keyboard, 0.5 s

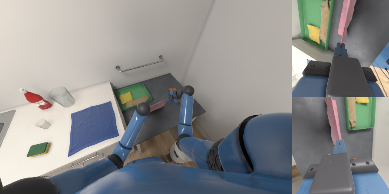R 166 664 485, -50 82 28, -40 -50 77, 2. L -27 665 382, -6 89 46, 42 44 -79, 2. Base. Head -10 52. Camera 1622, 0 79 61, 100 0 0

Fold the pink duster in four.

R> d18 f30 s33 x2 L> d18 f30 s33 z2
